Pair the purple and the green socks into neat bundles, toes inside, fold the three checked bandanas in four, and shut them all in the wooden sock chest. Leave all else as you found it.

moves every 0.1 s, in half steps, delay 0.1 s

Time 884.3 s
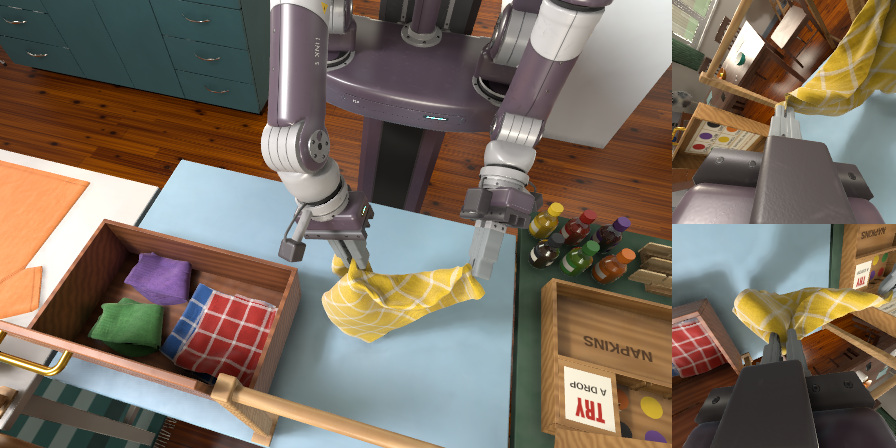C556 R514644330537592486589460476012e493549394 L558637322476551418469577556002e579541394

R493514514 L504450510495516476500
R495510510 L504464507497512481500
R498506507499502498500 L501476504498506489500
L500488503498502494500
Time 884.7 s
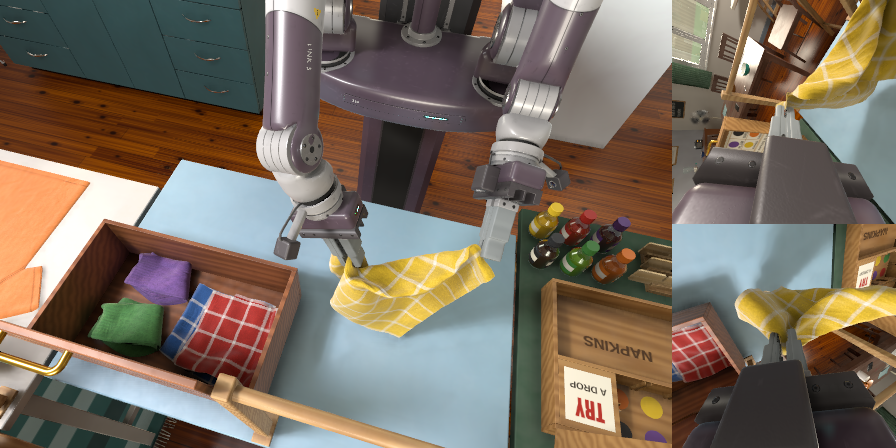C556 R513647333538591486588460476012e493549394 L559628323476553419488581557002e581536402

hold
hold
hold
hold
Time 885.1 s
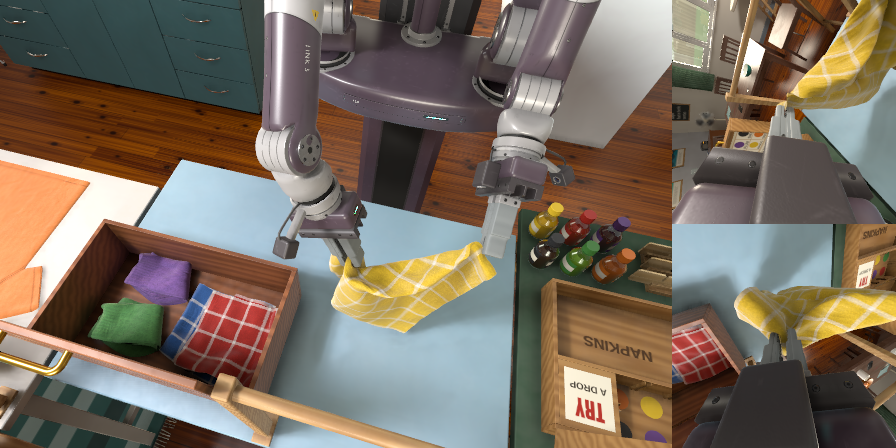C556 R513647333538591485588459475012e493549394 L559628323477553418489582556002e581535403

hold
hold
hold
hold
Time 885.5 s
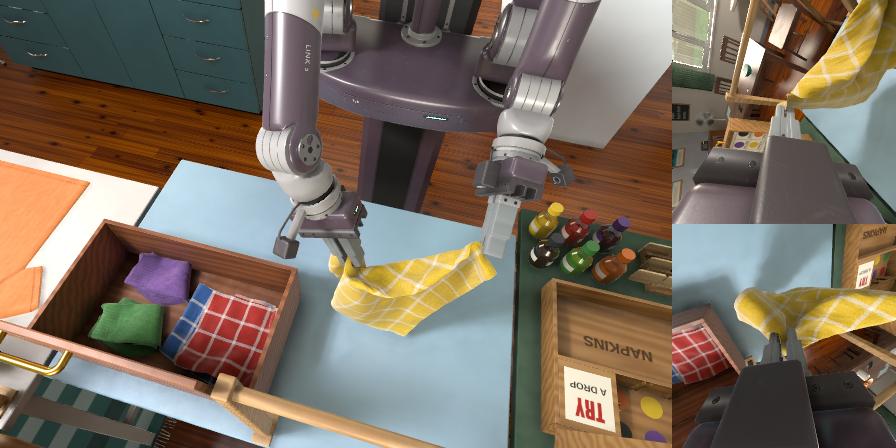C556 R513647333538591485588459475012e493549394 L559628323477553418489582556002e581536403

hold
hold
hold
R503498503500500500523
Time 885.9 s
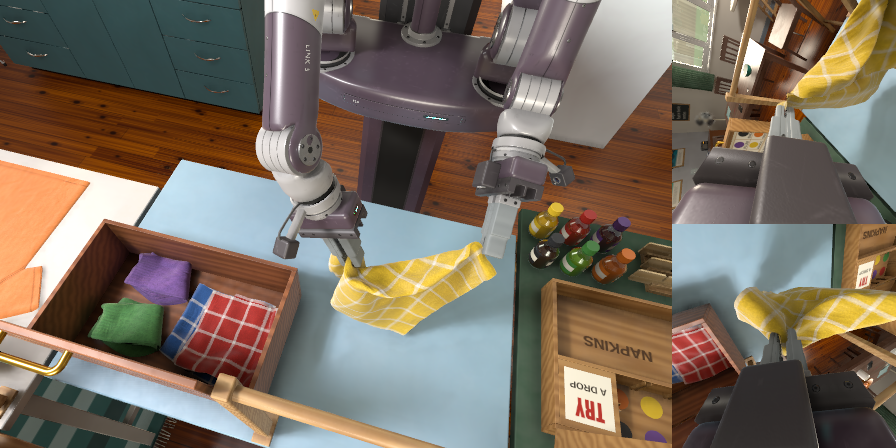C556 R513647333538591485588459475012e493549394 L559628323477553418489582556002e581536403

hold
R500498503
hold
hold
